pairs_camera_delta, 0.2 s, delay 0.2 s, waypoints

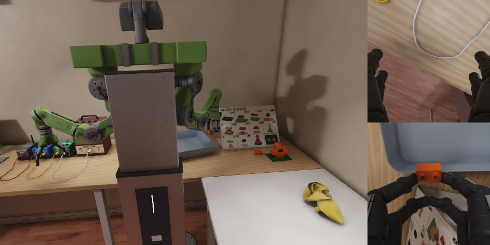R 205 62 1414, -1 94 33, -32 -31 90, 24, tips 18 -19 146, 18 21 146, -18 5 140, -18 -4 140. L -730 199 1142, 4 94 33, 82 -22 53, 126, tips 18 74 147, 18 -74 147, -18 -74 147, -18 74 147. Base. Camera 673, -4 -94 -33

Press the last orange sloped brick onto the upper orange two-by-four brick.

R: position x=+120 y=-1 z=-43 rotation rx=+0.9 ry=+5.1 rz=-2.3 grip=-14 thumb thumb_x=+0 thumb_y=+34 thumb_z=-20 index index_x=+0 index_y=-48 index_z=-32 middle middle_x=+0 middle_y=-28 middle_z=-19 ring ring_x=+0 ring_y=+28 ring_z=-20 | L: position x=-1 y=-1 z=+0 rotation rx=-0.1 ry=+0.0 rz=+0.0 | base forward=+0 left=+0 turn_left=+0.0
